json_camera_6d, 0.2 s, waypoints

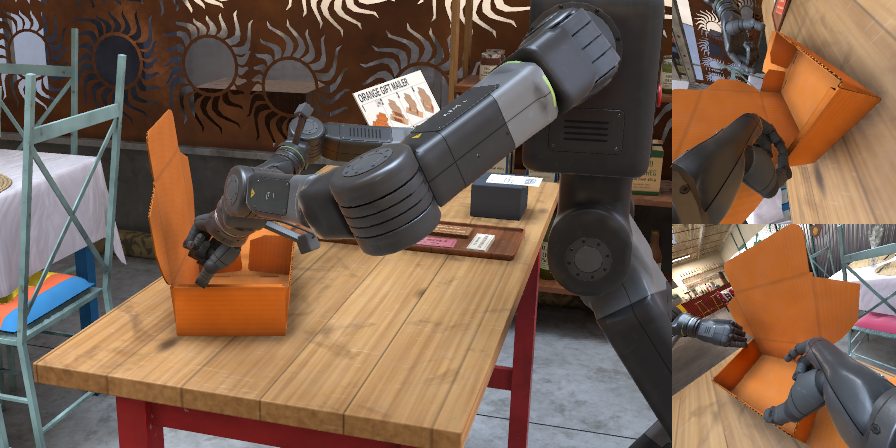R -124 -13 1593, 17 77 -61, -97 4 -22, 55, tips 15 -1 125, 15 94 126, 6 44 74, -10 40 66, -21 39 60. L -206 92 1388, -55 80 23, 4 29 -95, 0, tips 16 -41 106, 20 -50 107, 6 -45 63, -10 -43 56, -22 -42 51. Base. Camera 574, 0 -96 -29
{"right": {"position": [-0.124, -0.013, 1.593], "rotation": [0.142, -0.635, -0.760, -0.975, 0.043, -0.219], "gripper": 0.055, "thumb": [0.015, -0.001, 0.125], "index": [0.015, 0.094, 0.126], "middle": [0.006, 0.044, 0.074], "ring": [-0.010, 0.040, 0.066], "little": [-0.021, 0.039, 0.060]}, "left": {"position": [-0.206, 0.092, 1.388], "rotation": [0.833, 0.519, 0.194, 0.038, 0.295, -0.955], "gripper": 0.000, "thumb": [0.016, -0.041, 0.106], "index": [0.020, -0.050, 0.107], "middle": [0.006, -0.045, 0.063], "ring": [-0.010, -0.043, 0.056], "little": [-0.022, -0.042, 0.051]}, "base": [0.000, 0.000, 0.000]}

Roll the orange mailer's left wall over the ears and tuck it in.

{"right": {"position": [-0.135, -0.009, 1.604], "rotation": [0.072, -0.743, -0.666, -0.990, 0.027, -0.137], "gripper": 0.054, "thumb": [0.015, -0.001, 0.125], "index": [0.015, 0.094, 0.125], "middle": [0.007, 0.044, 0.074], "ring": [-0.010, 0.040, 0.066], "little": [-0.021, 0.039, 0.060]}, "left": {"position": [-0.206, 0.098, 1.390], "rotation": [0.835, 0.516, 0.190, 0.040, 0.288, -0.957], "gripper": 0.000, "thumb": [0.020, -0.058, 0.094], "index": [0.023, -0.035, 0.095], "middle": [0.006, -0.044, 0.063], "ring": [-0.010, -0.043, 0.056], "little": [-0.021, -0.042, 0.051]}, "base": [0.000, 0.000, 0.000]}
